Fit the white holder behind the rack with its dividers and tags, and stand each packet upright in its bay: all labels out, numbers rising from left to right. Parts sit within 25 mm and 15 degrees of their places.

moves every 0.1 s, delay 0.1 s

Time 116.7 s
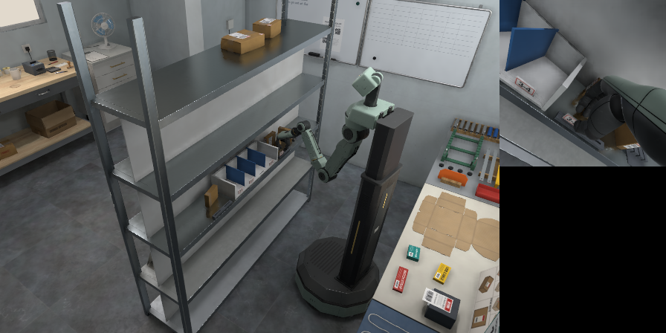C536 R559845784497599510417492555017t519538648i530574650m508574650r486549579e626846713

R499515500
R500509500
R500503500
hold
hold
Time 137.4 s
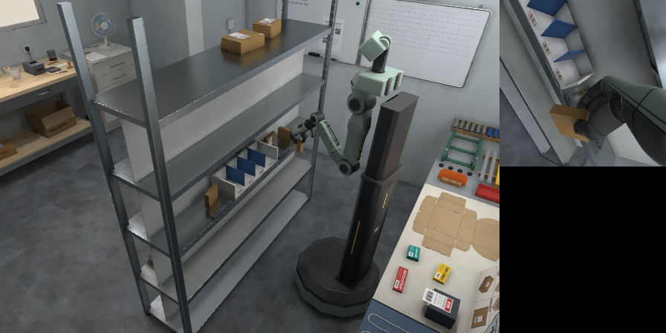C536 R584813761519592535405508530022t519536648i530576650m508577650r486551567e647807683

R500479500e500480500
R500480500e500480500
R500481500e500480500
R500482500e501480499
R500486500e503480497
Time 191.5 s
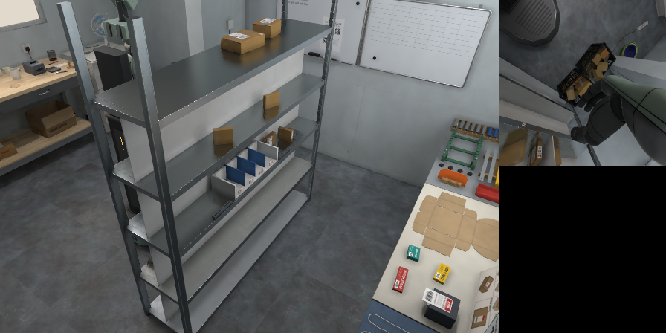C536 R405790883583552479467575557047t519523649i531589650m508590650r487549579e317790842

R499499498 B522500500
B513500500
hold
hold
hold
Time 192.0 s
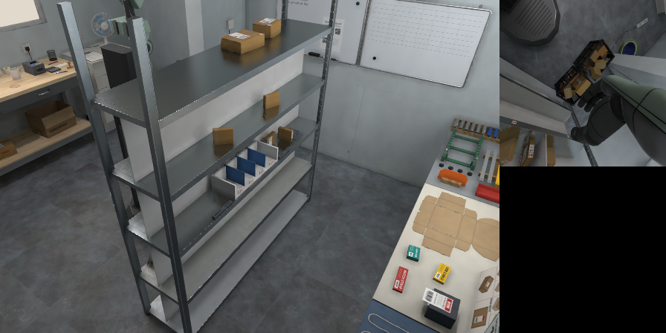C536 R410790892583552479467575557047t519523649i531589650m508590650r487549579e322790851

hold
hold
hold
hold
hold
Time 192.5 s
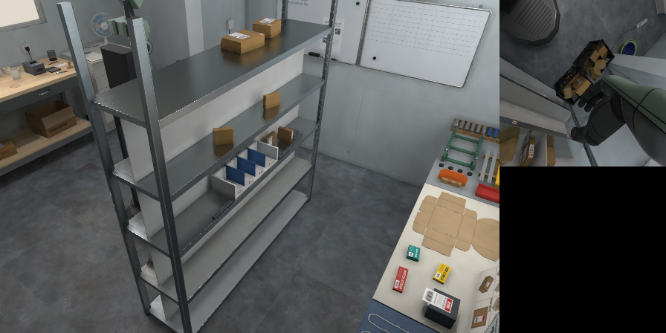C536 R410789892583552479467575557047t519523649i531589650m508590650r487549579e322790851

R510503493502505499500
R523508487504511497500
R537513481506518495500
R547515476509523493500
R552515472510525492500
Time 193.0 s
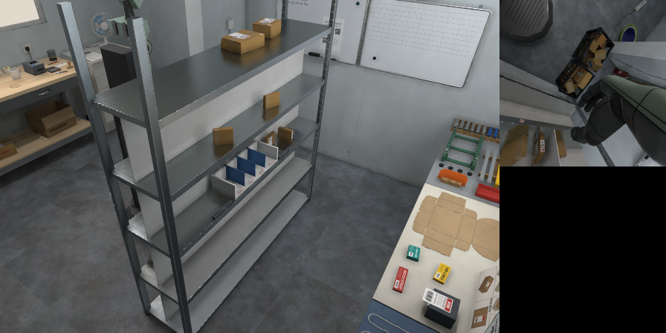C536 R419793886581550469480573566047t519523649i531589650m508590650r487549579e323790851

R553515471510525491500
R554515471510525491500
R555515470510524490500
R555515470511523490500
R554514469511523490500
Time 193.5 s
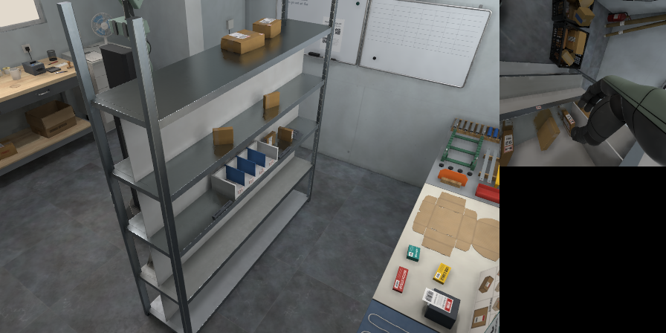C536 R448801868566547442526558577047t519523649i531589650m508590650r487549579e332789854

R554513468511523489500
R553513468511522488500
R553514468511522488500
R553514467511521488500
R552514467511518489500
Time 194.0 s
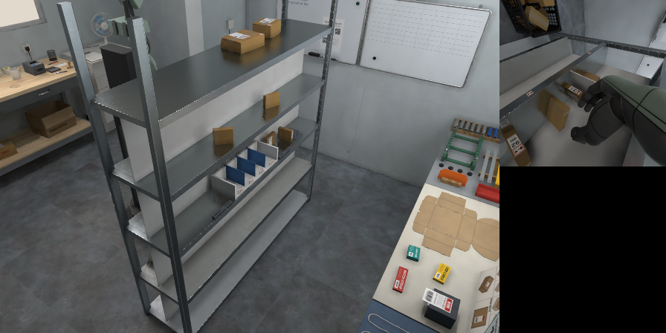C536 R477810850546550427568534565047t519523649i531589650m508590650r487549579e351785856

R549514467512516490500
R543516469512513491500
R538519471511511492500
R530519477510509493500
R520519486509506494500
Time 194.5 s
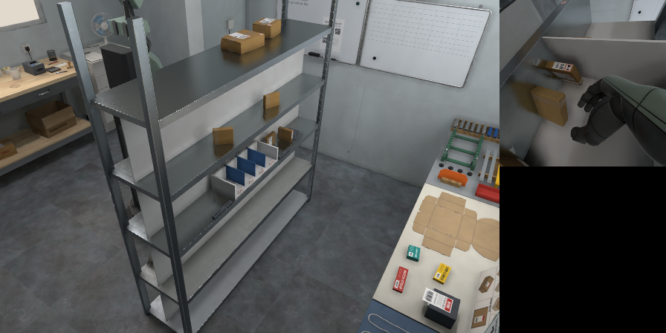C536 R502819832532560426589509545047t519523649i531589650m508590650r487549579e372776853

R510515493506504496500
R503507498
R501500501
hold
hold
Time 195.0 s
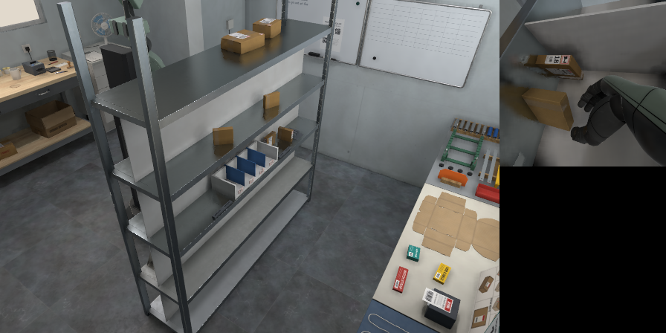C536 R507826828530564429592500539047t519523649i531589650m508590650r487549579e379772852

hold
R500510500500501500500
R500520500500502500500
R501524501
R501525501500501500500
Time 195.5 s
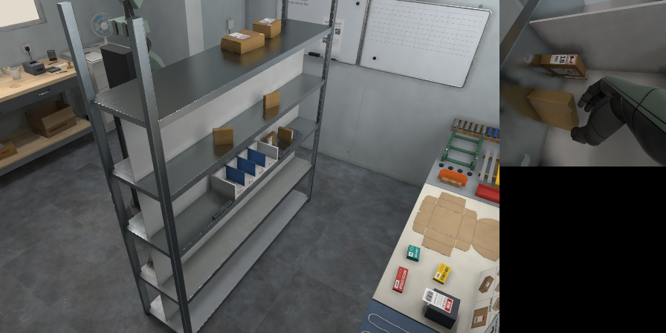C536 R507831828529564429593500538047t519523649i531589650m508590650r487549579e380772852

R500523500
R499519500
R499511500
hold
hold
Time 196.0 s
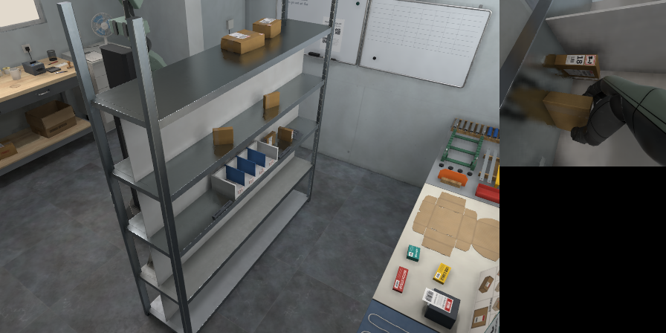C536 R507841828528564429593500537047t519523649i531589650m508590650r487549579e384768852

hold
hold
hold
R500500499
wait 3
Rt500504500i500497500m500496500
Rt500507500i500493500m500493500
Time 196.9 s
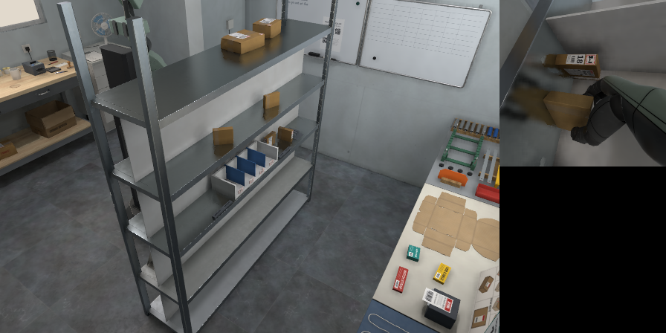C536 R507841828528564429593500537047t519523649i531589650m508589650r487549579e385768852

Rt500510500i500490500m500490500
Rt500510500i500490500m500494500
Rt500504500i500495500m500494500
Ri500499499m500498499
Rt501509498i499496499m499495498r500500498
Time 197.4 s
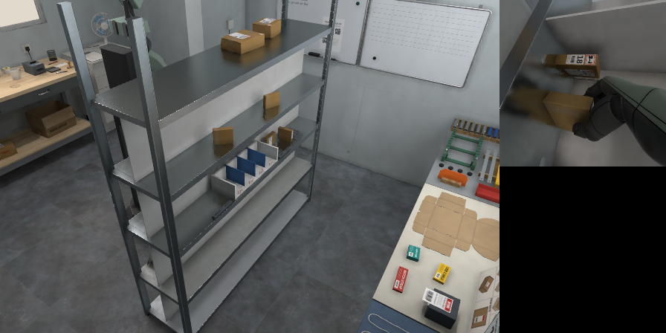C536 R507841828528564429593500537028t519532649i531579650m508579651r487549579e385768852

Rt502516495i499493498m499493497r500500496
Rt502518495i499492498m499492497
Rt502518495i499490498m500490497r500500497
R498494501r500500497
R494485504r500500497
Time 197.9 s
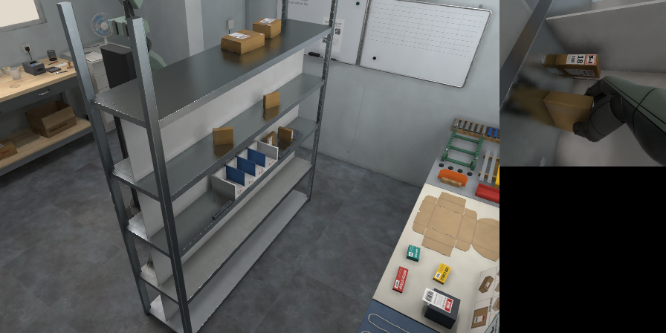C536 R507841828528564429593500537026t520534649i531579650m508579650r487549575e385768852

R487479509t501518495r500501497
R480477514r500501497
R475476518498500500500
R472474522496499500500r500501497
R471469525491497501500
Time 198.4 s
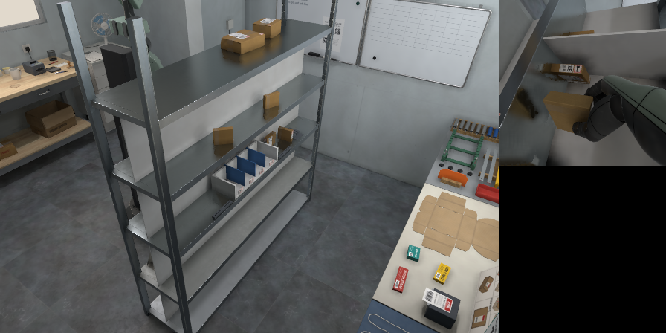C536 R498829835529563428593501538026t520534649i531579650m508579650r487550570e371777854

R469462529484494502500
R468457531479492502500r500501499
R467455529478493501500
R468453525478494499500
R468452521479495497500
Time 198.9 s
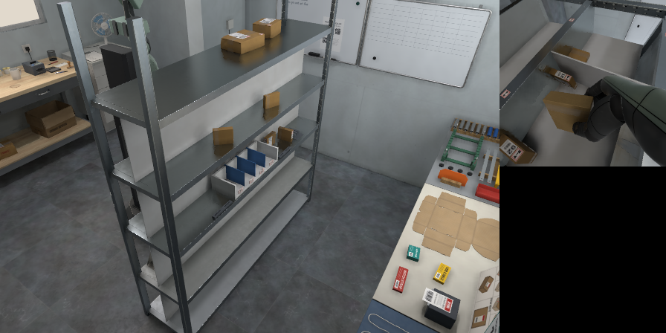C536 R480806850538539416587516547026t520534649i531579650m508579650r486551568e353784859

R467451517481497495500
R468450514483498492500
R471448511485498489500
R474445507488499487500
R478442504490500485500
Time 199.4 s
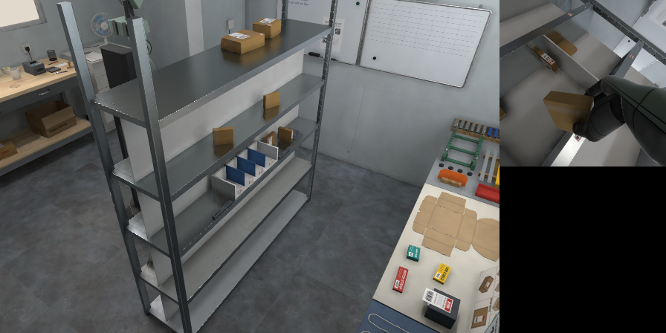C536 R464777858547506412586518548026t520534649i531579650m508579650r486551568e339788858

R483441501491501483500
R487440499493502482500
R490439497495502482500
R493438495496503482500
R494438494496503482500
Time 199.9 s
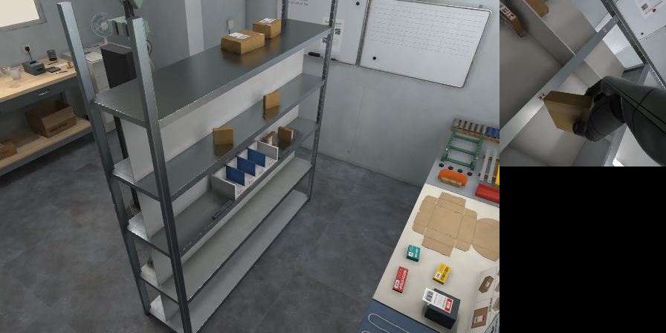C536 R455743857543481412589496545026t520534649i531579650m508579650r486551568e335789858

R495439494497503482500
R496439493498503483500
R496439493498503483500
R496439492498503484500
R497439490499502484500t500517495
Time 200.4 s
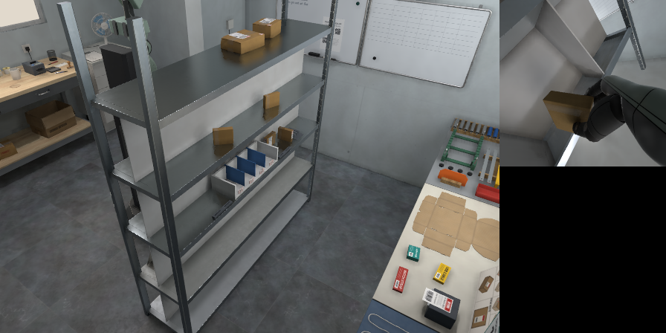C536 R452708853530466411586468540026t520534649i531579650m508579650r486551568e345786862

R497438488501501484500
R497438485503501485500
R498439482505499485500
R498440479507497484500
R497442476508496485500
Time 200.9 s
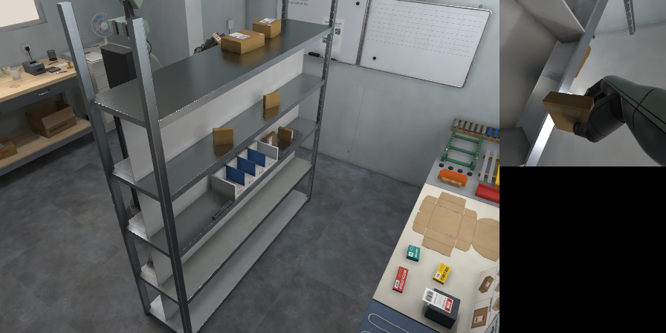C536 R450674845518466408573442536026t519534648i531578650m508579650r486551568e365778868

R496443472509494485500
R496444468510493485500
R497447464511492487500
R500450460511491490500
R504454456511492493500
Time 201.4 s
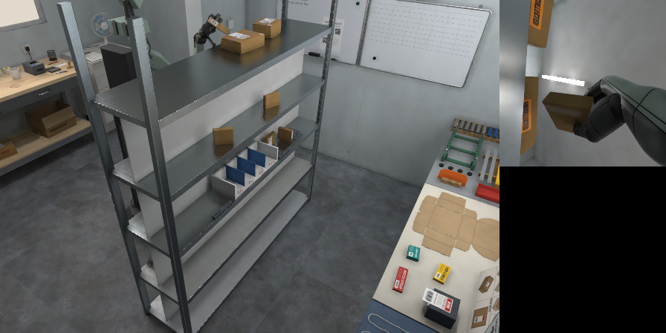C536 R449644827522480405551419529026t519533648i531578650m508578650r486551568e390762868

R509459452510492497500
R514464451509491503500
R519469450507491509500
R522473451504492514500
R523477451502492518500t503518495
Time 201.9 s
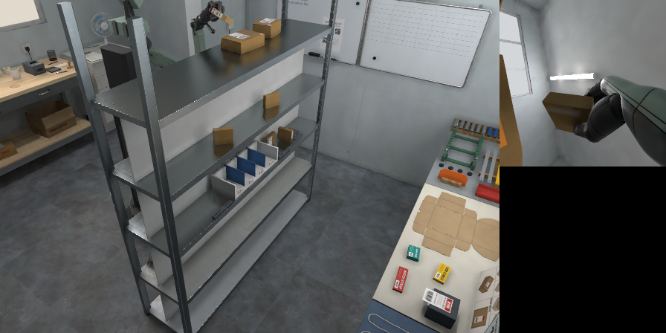C536 R457624801536498407551416522026t519533648i531578650m508578650r486551568e411737849

R524481451500492522500
R523484448498492526500
R521488445496491529500
R517494446496490530500
R514500449496490529500
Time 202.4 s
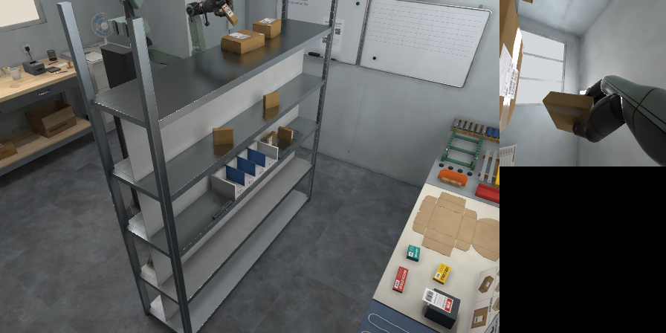C536 R470616773545514412579448532026t520533649i531578650m508578650r486551568e416708816

R510504454497489527500
R507507459499488524500
R504509462500488522500
R501511465501487519500
R497513469502487516500
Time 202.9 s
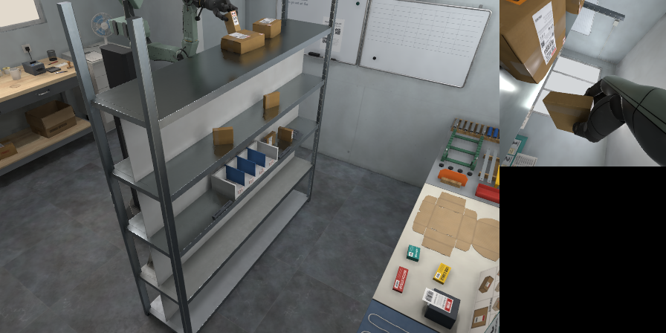C536 R474619749551534421586489550026t520533649i531578650m508578650r486551568e405683791

R495514471504487515500
R494514472505486514500
R490515476506486511500
R485517479507486508500
R483517480508486507500
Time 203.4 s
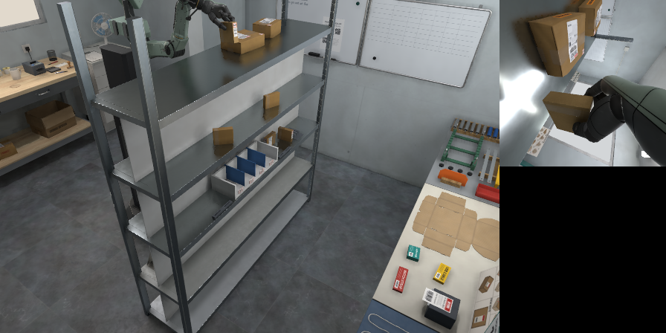C536 R471627735558553438571504570026t520533649i531578650m508578650r486551568e391667778

R483517481508487506500
R486519487507490504500
R491518493505494502500
R496511498502497501500
hold
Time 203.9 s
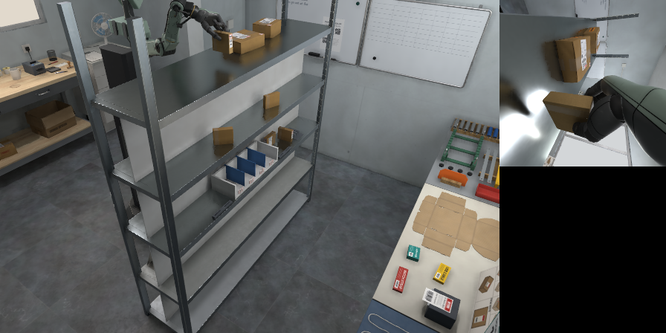C536 R464637728564564457556500583026t520533649i531578650m508578650r486551568e381662771

hold
hold
hold
hold
hold
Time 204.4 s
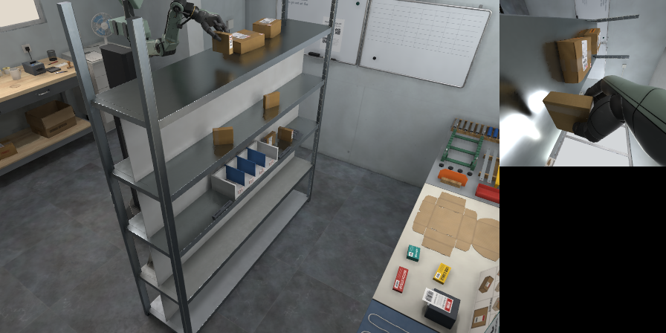C536 R464637729564564457556500583026t520533649i531578650m508578650r486551568e380663771

hold
R499499501
Rt501518496i499491497m499492497
hold
R499500500
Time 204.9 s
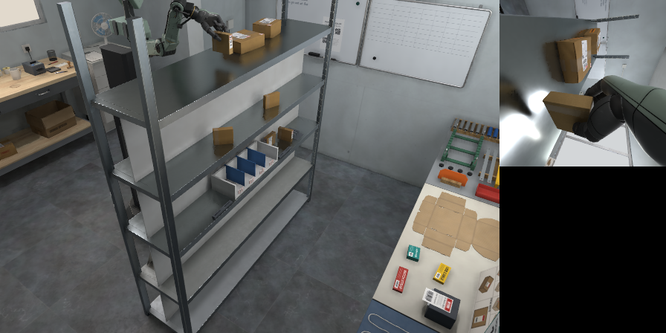C536 R464637729564564457556500583026t520533649i531578650m508578650r486551568e380663770

R502507500501499500500
R504518500502498501500
R504523500
R502523500
R500519500
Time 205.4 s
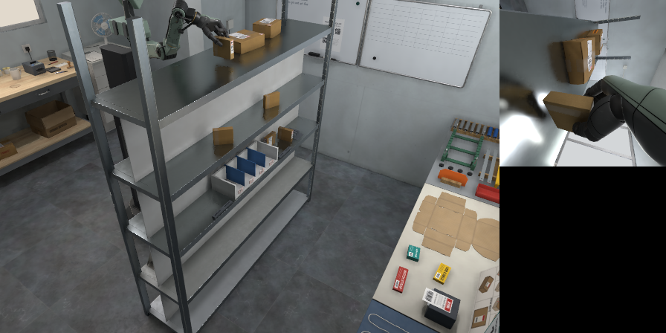C536 R465645729564565459555499584026t520533649i531578650m508578650r486551568e381668770

R499513501
R499507501
hold
hold
hold
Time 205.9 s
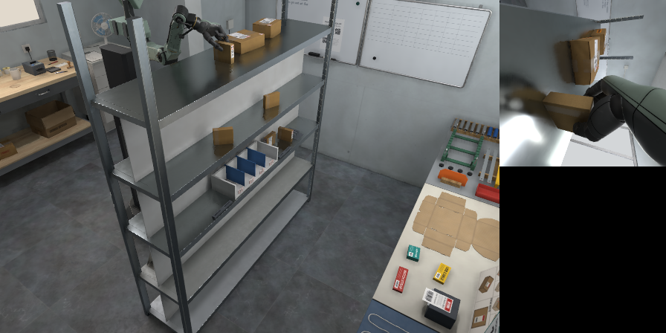C536 R465650729564565459555499584026t519533649i531578650m508578650r486551568e382675769

Rt501516496m500492497
Rt501507498i499496499m500496499
R500499500t500499500i500501500m499500500
Rm500501500
Ri500501500m500501500
R499496500t500500499i500501500m500501500
R499486500t500499500i500502500m500502500
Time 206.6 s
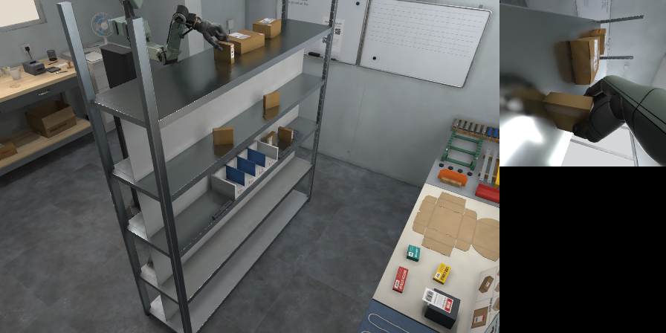C536 R465650729564565459555499584029t519531649i531580650m508580650r486551568e382675769

R499475500t500494500i500505500m500506500r500499502
R499466501t500492500i500508500m500508499r500498506
R499465501i500507500r500499506
R499478501r500499507
R499493501t501499500r500499506
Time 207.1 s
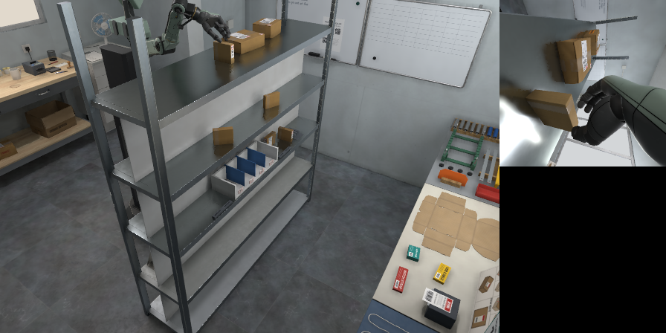C536 R465637729564566459555499584045t519524649i531588650m508588650r487550573e380658772

R501500499
Rr500500502
Rr500500501
hold
hold
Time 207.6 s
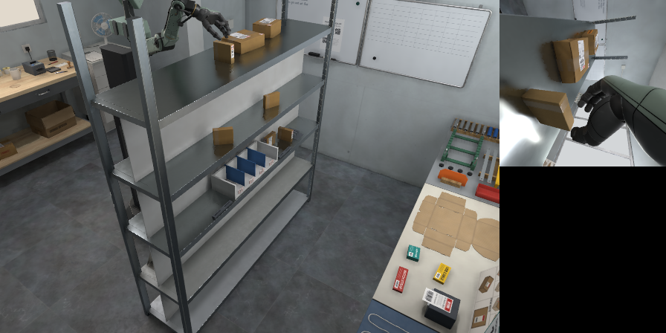C536 R465635728564565459555499584047t519523649i531589650m508589650r487549579e380656772

R499499502
hold
hold
hold
hold
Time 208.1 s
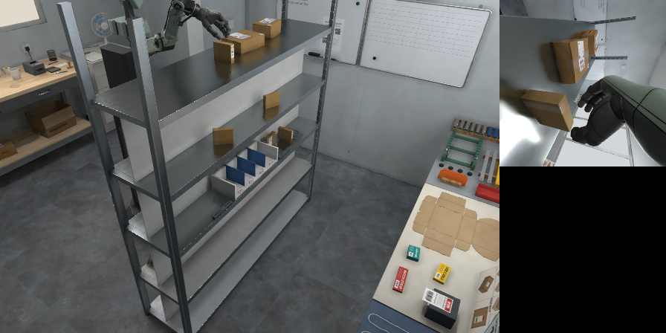C536 R465635729564565459555499584047t519523649i531589650m508589650r487549579e380656772

R499499501
R498494505501500499500
R496486511502500496500
R498473517502500493500
R505459523502500491500
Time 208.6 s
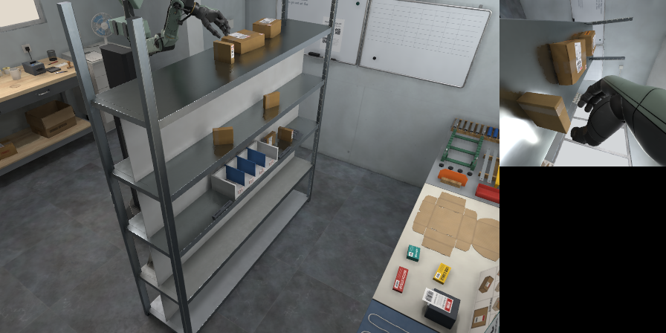C536 R465632731565564460555497584047t519523649i531589650m508589650r487549579e380657772

R512449527503501490500
R517448528503502488500
R521448527503503484500
R524449524503505480500
R523450523503505479500
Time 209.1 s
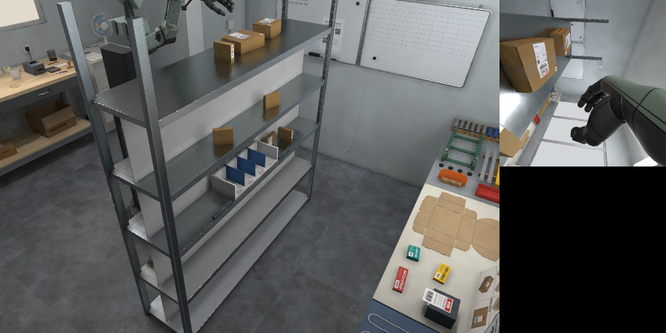C536 R472605745577551461555480581047t520523649i531589650m508589650r487549579e382648778

R520449526503504481500
R514449530503503484500
R508450534502502485500
R502460530502501488500
R496474522501501491500
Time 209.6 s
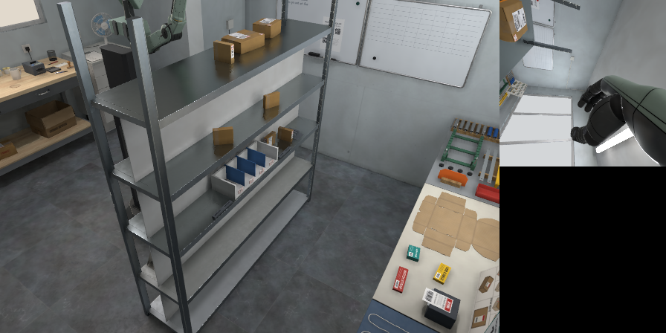C536 R482576760586527458550458576047t520523649i531589650m508589650r487549579e389645786

R494487512500501494500
R498497503500500497500
hold
R500500500
hold
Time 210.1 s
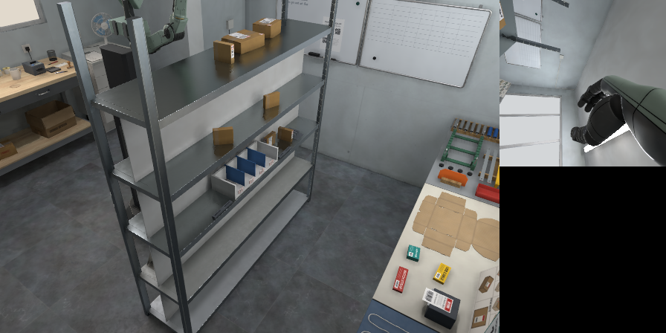C536 R481569766588520457547453575047t520523649i531589650m508589650r487549579e391647788

R499500502
R499504501e500505500
R500509499e500510500
R501514498e500514500
R501518500e500519500
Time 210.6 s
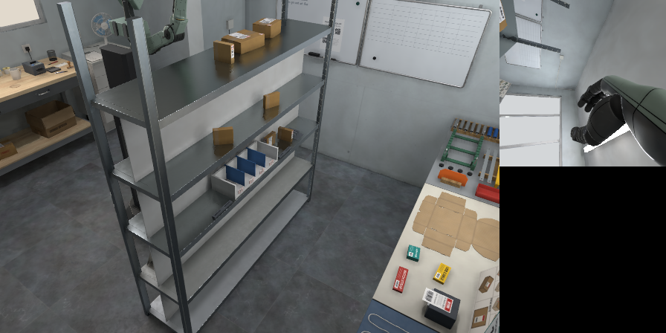C536 R480571767588520457547453575047t520523649i531589650m508589650r487549579e391649787

R500522501e501523499
R499523501e502525498
R499519500e501521499
R500516500e500516500
R500516500e499515501
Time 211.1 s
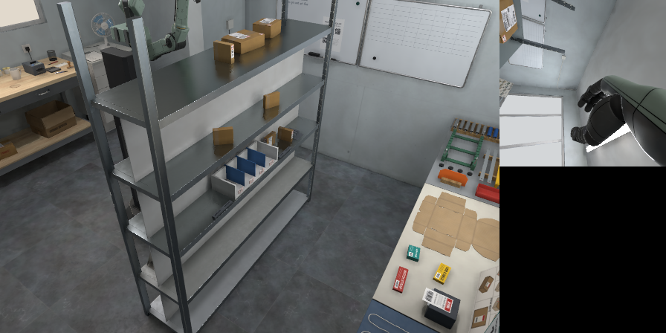C536 R481582767588520457547453575047t520523649i531589650m508589650r487549579e392661787

R499518501e499518501
R499521501e500522500
R500520500e500521500
R500518500e500519500
R500517500e500518500
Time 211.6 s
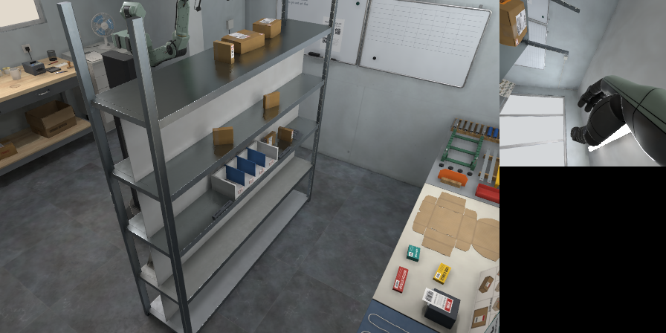C536 R481593767588520457547453575047t520523649i531589650m508589650r487549579e392671787

R500516500e500517500
R500515500e499516500
R499515501e499515501
R499518500e499518500
R500519500e500519500
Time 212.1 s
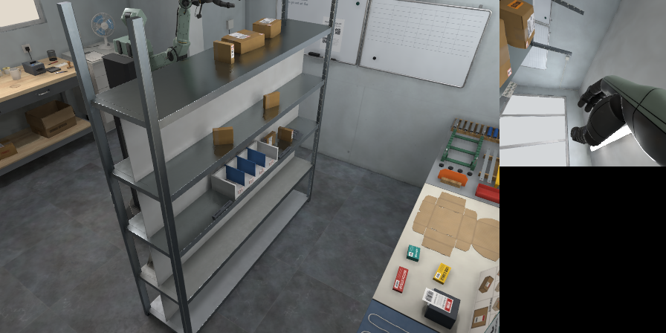C536 R481602767588520457547453575047t520523649i531589650m508589650r487549579e392680787

R500518500e500519500
R500517501e500518500
R500517501e500518500
R499517500e500517500
R499516500e499517500
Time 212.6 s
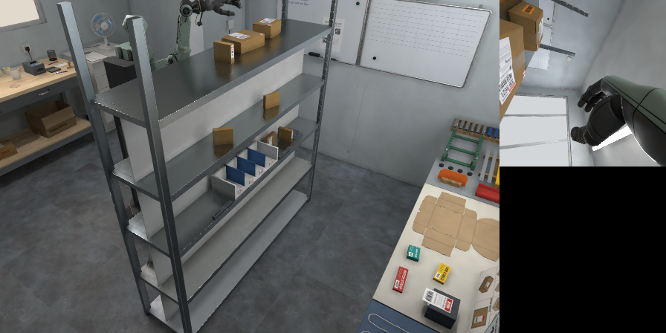C536 R481612767588520457547453575047t520523649i531589650m508589650r487549579e392690787

R500517500e500517500
R500516500e500517501
R500517500e500518500
R500516501e500517500
R500515500e499515501
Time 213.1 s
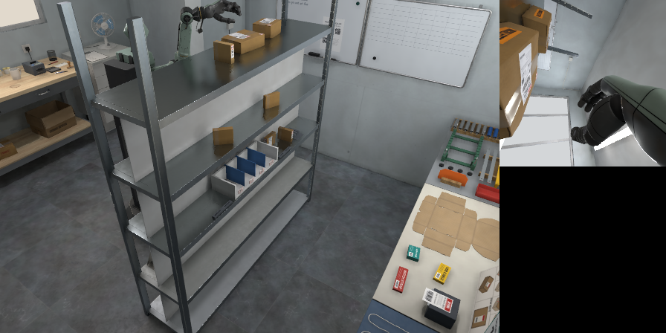C536 R481621767588520457547453575047t520523649i531589650m508589650r487549579e392700787

R499517500e499517501
R499517500e499517501
R500513500e498513502
R500508501e498508502
R499504501
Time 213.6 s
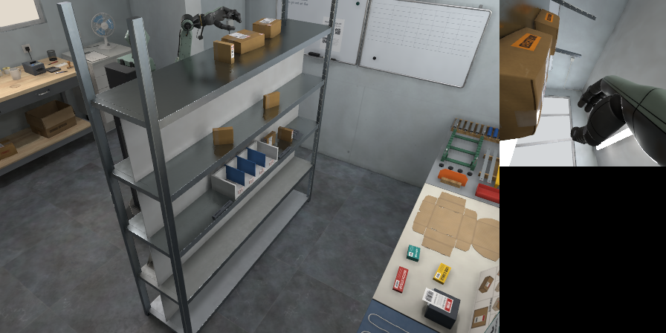C536 R481630766588520457547453575047t520523649i531589650m508589650r487549579e392708787

hold
hold
hold
hold
hold
